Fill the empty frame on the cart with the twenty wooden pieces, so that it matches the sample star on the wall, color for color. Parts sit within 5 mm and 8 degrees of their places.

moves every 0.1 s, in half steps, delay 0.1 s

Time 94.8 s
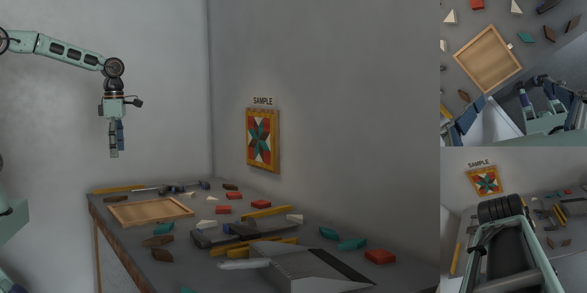C508 R417556625499600499509499400138e342465587

hold
B503499505
B510497518
B520494535
B528492550
B534491559
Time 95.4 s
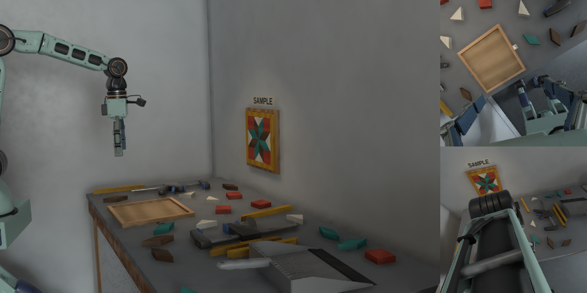C508 R419556631500600499516499401138e346465587

B537490565
B536490563
B534491559
B527492548
B519495534
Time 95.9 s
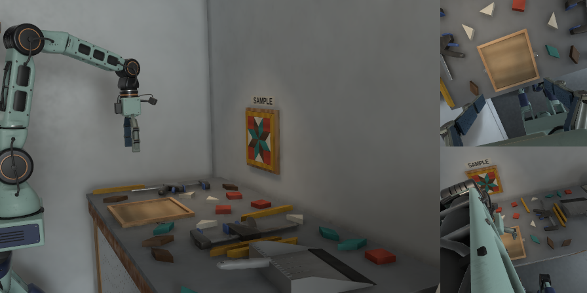C508 R425556651500600499539499408138e363465591

B508498516
hold
hold
hold
hold
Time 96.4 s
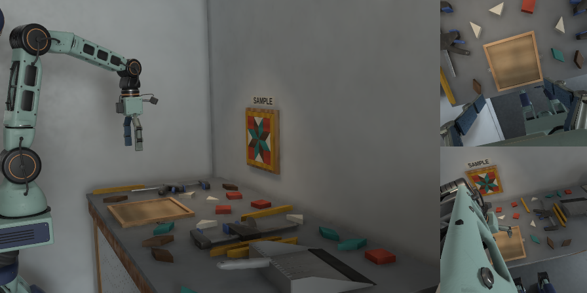C508 R425556655500600499543499410138e368465592

hold
R523506494499514503460
R549514486498530505460
R573524481498544510460
R586528476497554512460
R596530473500560513469
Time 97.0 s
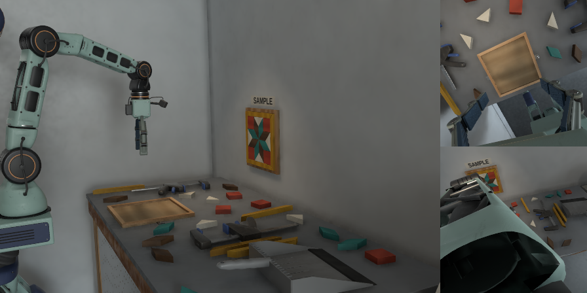C508 R437560651494600498518499402114e380468597

R596530473501562513500
R596530473503562512500
R593528477503558512500
R594528474505558511500
R596530473507560510500
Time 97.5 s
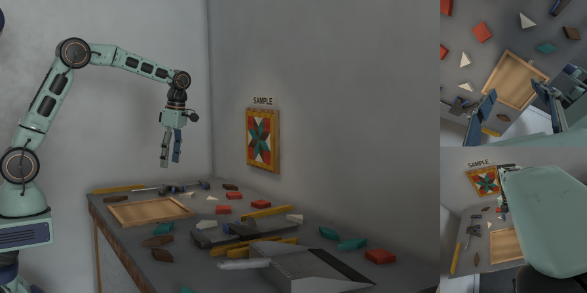C508 R460567645483598505466499406090e397476601

R598530474509560509500
R596530475508560507500
R596530475510560507500
R596528475511560506500
R598528474513562505500
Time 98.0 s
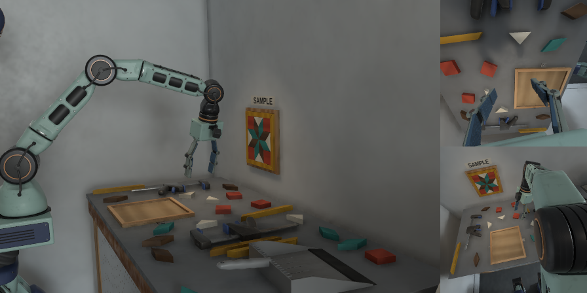C508 R486575638481596522421499439090e417490600

R596528475512562503500
R595526478513560500500
R597528477513560500500
R600528473513560499500
R599528476514560496500
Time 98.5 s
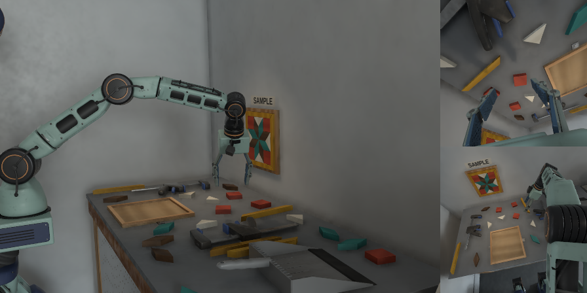C508 R516584630498591541400498498090e432507593

R599526476514562496500
R598526474513562494500
R600528473512562492500
R598526474511560490500
R595526476510558489500
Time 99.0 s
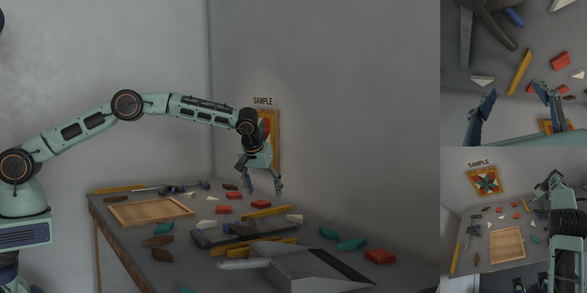C508 R540591623523586545412499548090e437516590

R585526478508552489500
R564528486505540491500
R542530491504526494500
R521516497502514495500
R508504498
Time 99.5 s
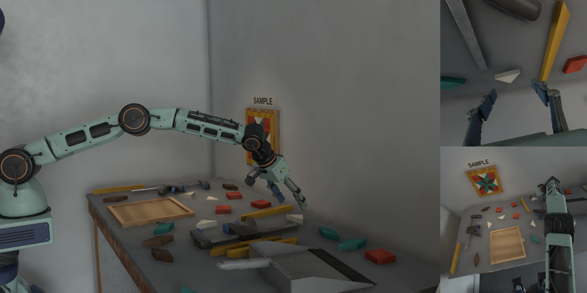C508 R560600618546581536440499580090e441527592

hold
hold
hold
R500516496
R500534491
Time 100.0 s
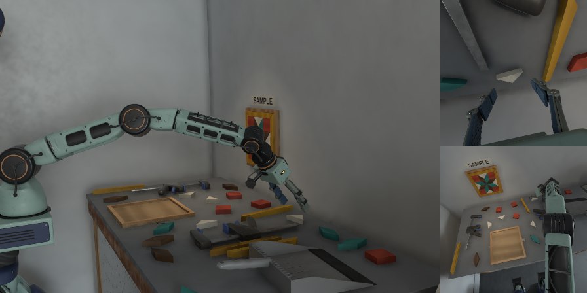C508 R560600618548581535441500581090e441527592

R501534493
R501522497
R500516500
R500516500500498500477
R498512501
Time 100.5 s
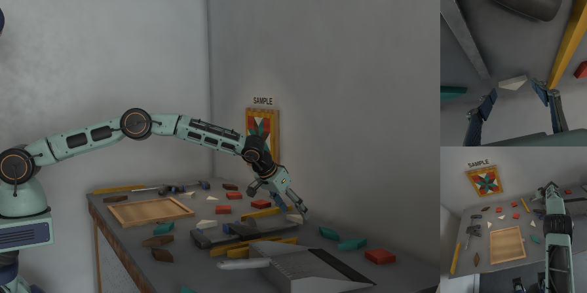C508 R560607617548581535441500581090e442529592

R498506501
R501502502
hold
hold
hold
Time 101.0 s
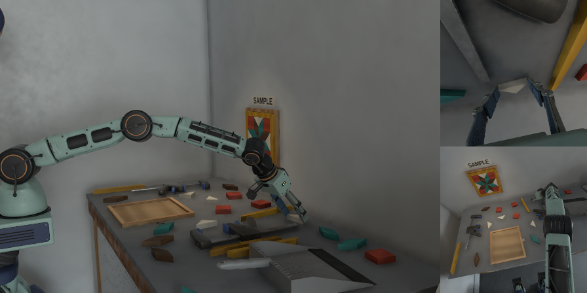C508 R560609617547581535440500580075e442530591

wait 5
R499502498
hold
hold
R500502500
R500500500
R500492500
R496482500
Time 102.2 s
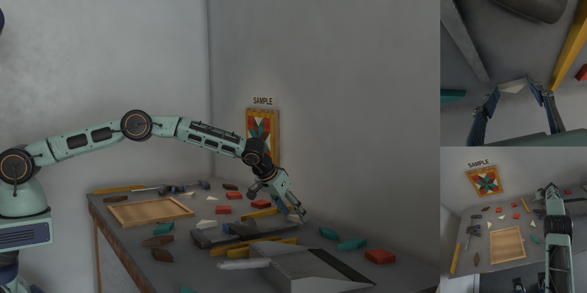C508 R560609616547581535440500580075e442530591

R469472505500490500500
R442468512500480500500
R418470514498472501500
R404478516498466501500
R399480516501464502500
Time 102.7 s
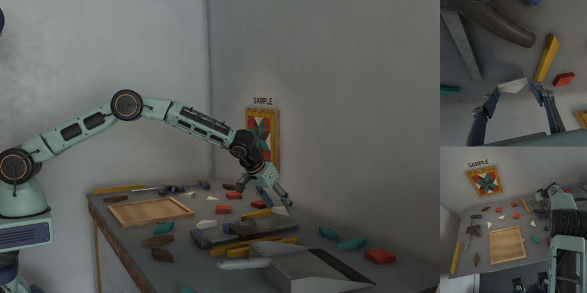C508 R546602619542581542428501570075e437515590

R397482515501462502500
R397484515499462503500
R397486515499462503500
R395488516499462503500
R397492515499464503500
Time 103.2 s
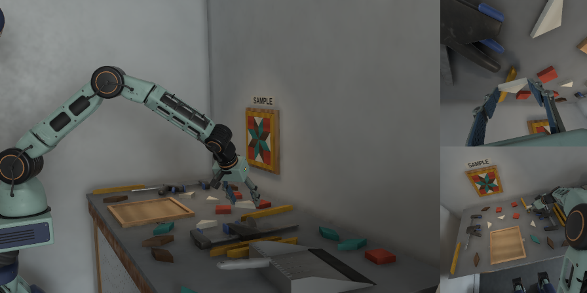C508 R515597623523581554408501538075e424495582

R397494515501462502500
R397496515501462502500
R396500513499462503500
R394502514499462503500
R396502513501464502500
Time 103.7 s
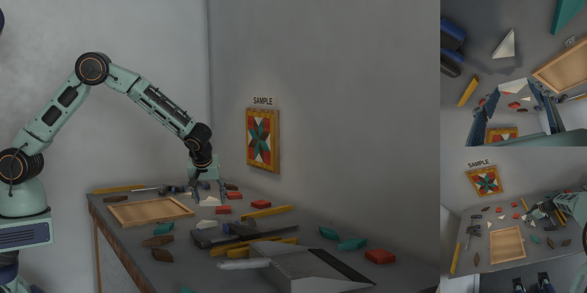C508 R489596627505581558400501508075e416487580

R397502515501464502500
R394502514498462501500
R398502514498462501500
R398504514499464503500
R407506513499466503500
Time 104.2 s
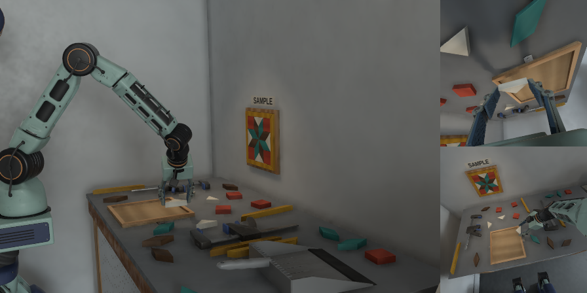C508 R457597632484581556404501471075e406479580

R425514510501472502500
R454520506501484502500
R477516502501492502500
R494506501
hold
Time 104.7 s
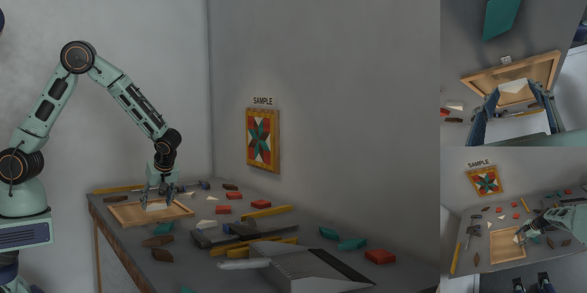C508 R445600633475581553410500457075e405479581

hold
hold
R500510500498500501500
R500522500
R500526500
R500524500
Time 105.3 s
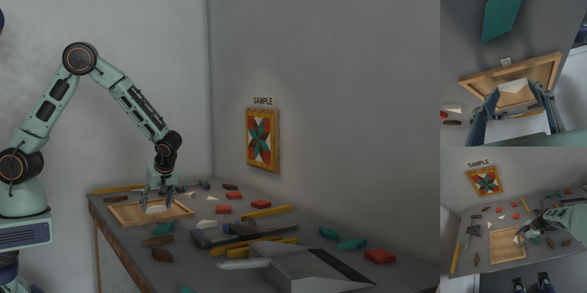C508 R445603633474581553410499457075e407480581

R500520500
R500514500e509506491
hold
hold
hold
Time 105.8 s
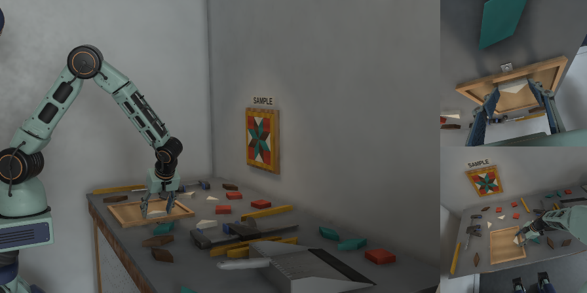C508 R445607633474581553410499457075e410482580

R502502499499500498510
R502502499499500498507
R500502500500500500500
hold
hold
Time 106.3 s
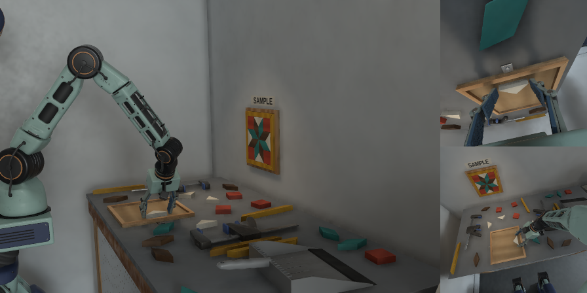C508 R445607633475581553410499457082e410482580

hold
hold
hold
R500498500
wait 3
R500490500
R499478503500498500500
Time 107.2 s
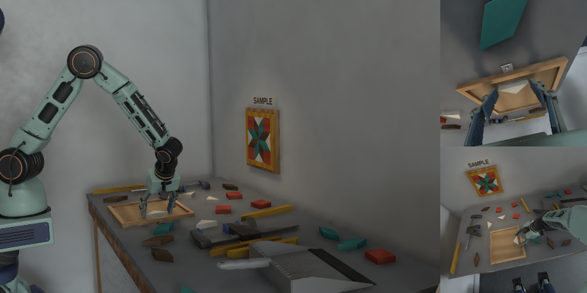C508 R445607633474581553410499457082e410482580

R505470520495486498500
R510466541491474495500
R519476564487460491500
R519490575485450487469
R523496582485446487500
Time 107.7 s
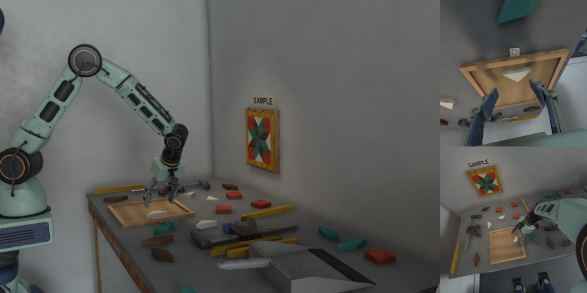C508 R448600641469585542419499441082e409482587

R524496584486446484500
R524496586489446481500
R522496585493446479500
R524498584495446480500
R524500584495446480500
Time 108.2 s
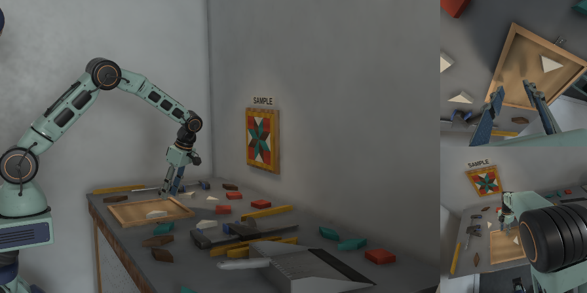C508 R455599664468594513460499408051e416491608

R524504586497446479500
R525506581499448478500
R526506580502446477500
R525506583505446478500
R524506579506448480500
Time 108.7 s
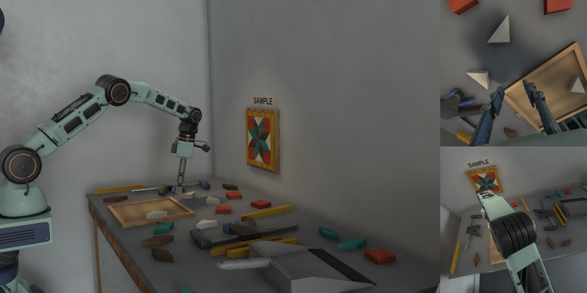C508 R462599689486599497516499401051e417507629

R524510575507452481500
R519518560508462485500
R513522542508472488500
R508514523
hold
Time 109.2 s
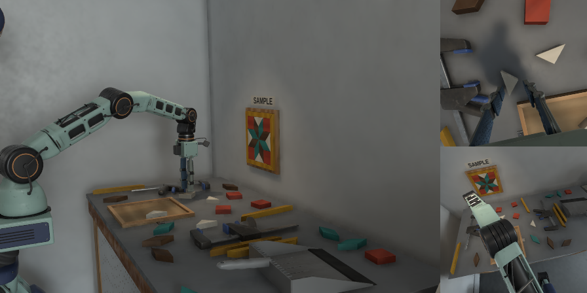C508 R467603705500600499551499414051e416515637

R502500499502500499500
hold
hold
R504510498
R507520497500498500500
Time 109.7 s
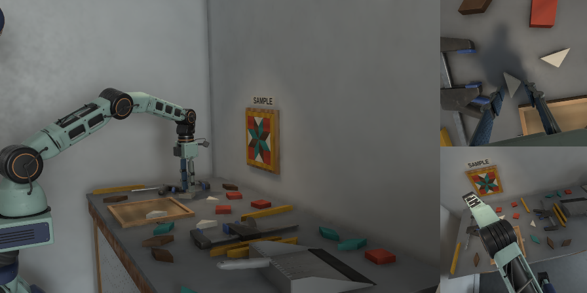C508 R467604706500600500551500414051e416515637

R506524499
R503520501500500500477
R500514500
hold
hold
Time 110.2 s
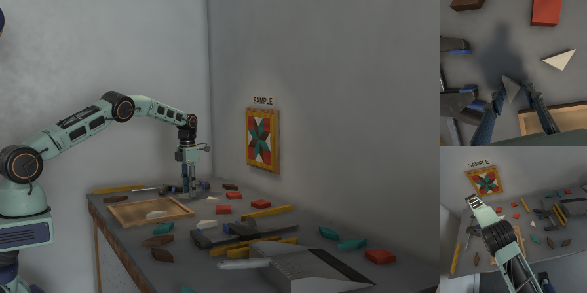C508 R468609705500600500551500414040e417517638

R500500500
hold
hold
R500490500
R496480497
R480468485
